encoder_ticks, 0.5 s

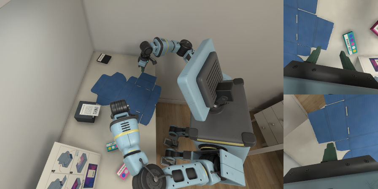R joints 134 51 -92 90 98 -98 46, 557 -319 102, -1 0 -100, 10 99 0, 0. L joints 143 29 -104 87 -72 88 -127, 565 155 113, 0 0 -100, 3 100 0, 62. Torso joints 330. Base. Camera 446 406 863, 6 -55 -83, -96 -27 11
3572,2625,1002,3073,3161,937,2568,0,3675,2383,866,3033,1233,3047,601,62,330,0,0,2048

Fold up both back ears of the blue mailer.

3513,2577,993,2958,3118,988,2484,0,3573,2187,867,2756,1199,3020,493,1,330,0,0,2048
